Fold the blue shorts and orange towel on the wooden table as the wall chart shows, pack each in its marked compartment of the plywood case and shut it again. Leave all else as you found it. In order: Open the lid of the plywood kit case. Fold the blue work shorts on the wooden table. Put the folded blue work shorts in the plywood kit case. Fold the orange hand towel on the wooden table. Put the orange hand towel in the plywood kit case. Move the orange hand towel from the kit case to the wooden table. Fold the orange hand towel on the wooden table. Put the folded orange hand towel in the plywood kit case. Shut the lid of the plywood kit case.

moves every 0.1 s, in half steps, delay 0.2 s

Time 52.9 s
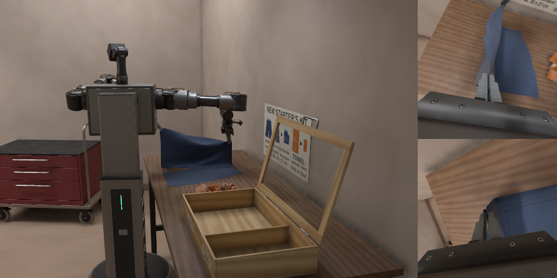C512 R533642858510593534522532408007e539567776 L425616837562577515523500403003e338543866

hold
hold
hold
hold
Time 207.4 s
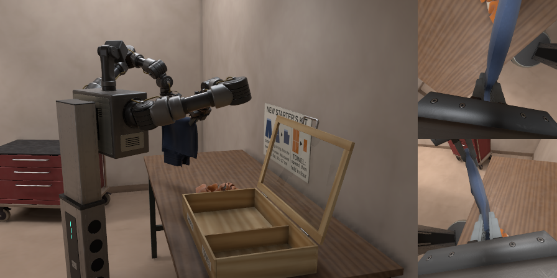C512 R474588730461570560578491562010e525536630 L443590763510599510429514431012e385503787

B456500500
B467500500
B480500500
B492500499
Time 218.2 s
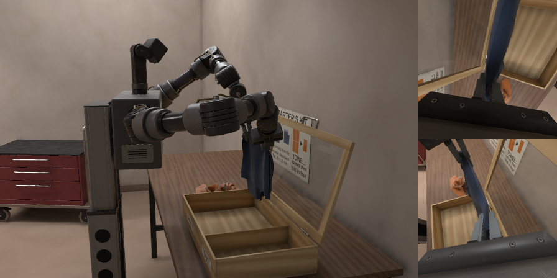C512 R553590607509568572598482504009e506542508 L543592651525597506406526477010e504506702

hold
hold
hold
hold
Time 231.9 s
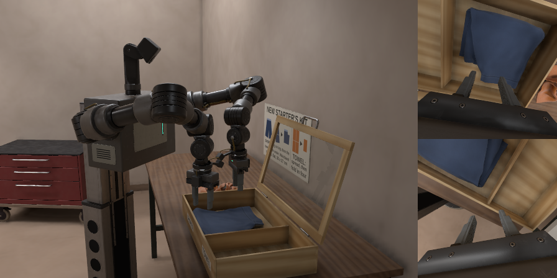C512 R490634566500600500581500441051e466535518 L527634613500600500478500598051e549538663

B496500420
B496500425
B496500430
B496500434
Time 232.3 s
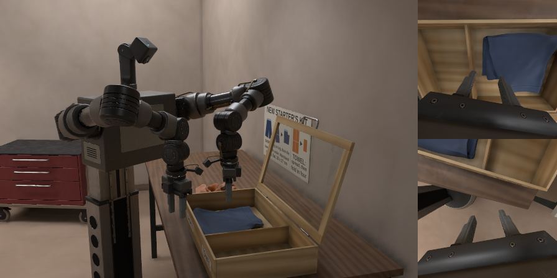C512 R468634550500600500564500423051e433535509 L515634586500600500503500600051e549538629

L501498503 B497500439
B497500445
R502500501 B497500453
L502500501 B497500461
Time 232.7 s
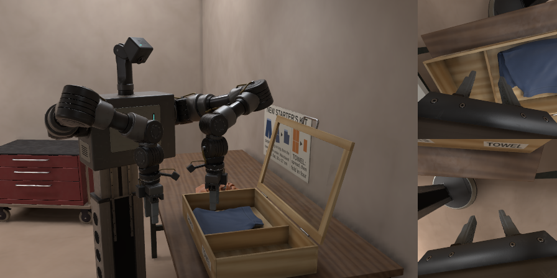C512 R448634541500600500548500412051e406535508 L501634567500600500523500597051e543538603

B498500468
B499500476
R502500501 L502500501 B499500484
R503500499500498500500 L503500502
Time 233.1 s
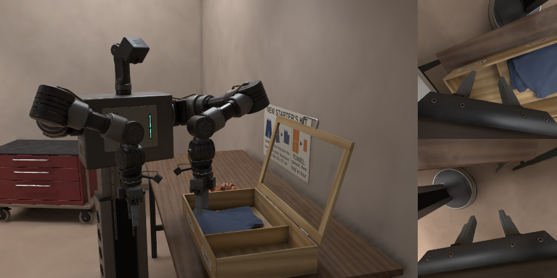C512 R436634538500600500536500407051e389535511 L491634558500600500535500594051e537538588

B496500499
L502500501 B487500501
B475500500
R497496508 B464500499
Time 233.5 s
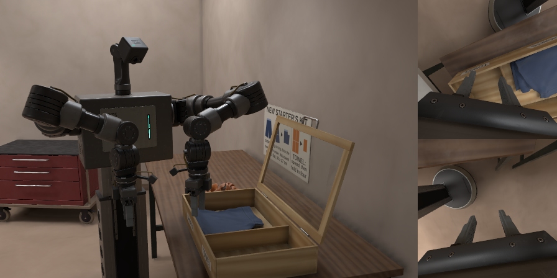C512 R433634538500600500535500406051e386535512 L489634556500600500537500593051e536538585

B455500498
B446500498
B441500498
B436500499
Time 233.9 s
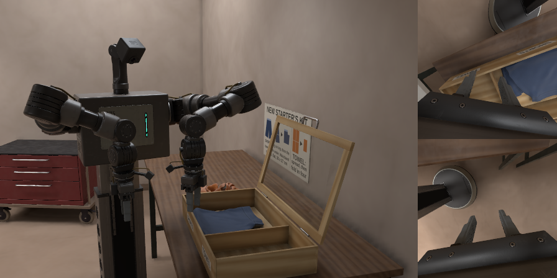C512 R426634553500600500535500406051e377535530 L482634571500600500537500593051e527538603

B432500499
B433500499
B434500499
B438500499
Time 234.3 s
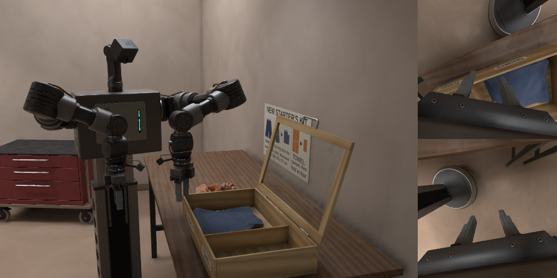C512 R415634575500600500534500406051e368535549 L472634593500600500537500593051e518538622

L502502497 B442500499
B450500500
B457500500
B467500500
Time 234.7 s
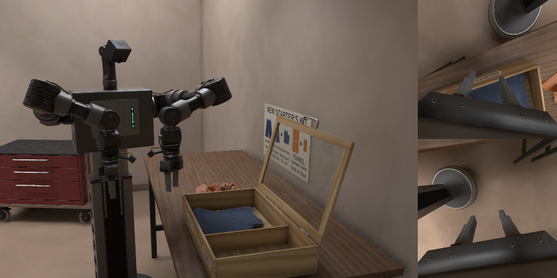C512 R403634600500600500534500406051e356535574 L460634618500600500538500593051e507538646

B478500500
B490500500
B498500504
B502500513
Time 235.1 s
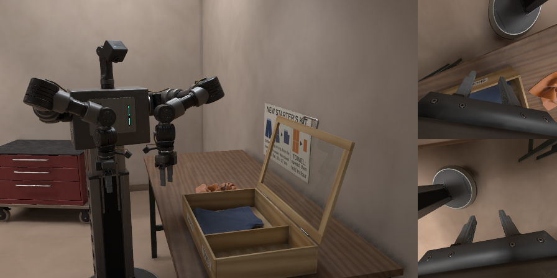C512 R397634614500600500534500406051e350535587 L453634631500600499538501593051e501538659

B504500524
L502500504 B506501534
B507501544
R503500502 L503500502 B508501552
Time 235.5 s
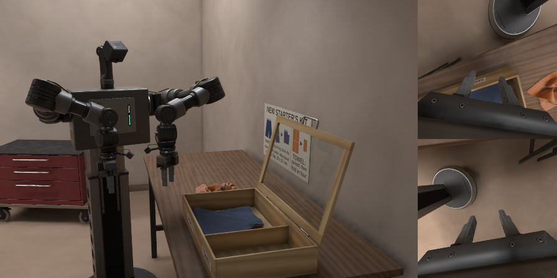C512 R400634613500600500537500407051e354535586 L456634632500600500535500594051e502538663

B510501559
L502500501 B511501565
B512501571
B512501576
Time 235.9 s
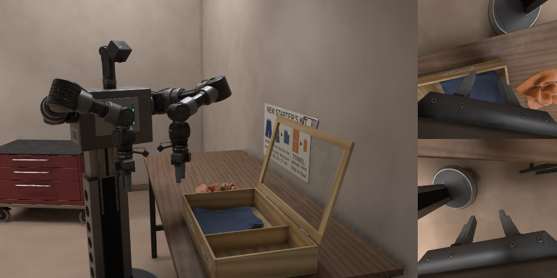C512 R417634616500600500550500414051e376535582 L470634643500600500521500598051e511538680

R501498503 B513501580
B513501581
B513501582
B513501582
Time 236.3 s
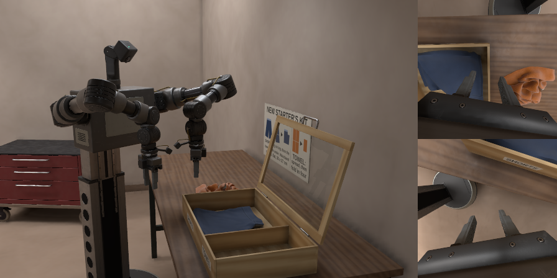C512 R445634625500600500570500429051e417535583 L488634665500600500495500600051e519538715

B513501580
B512501576
B512501572
B511501566
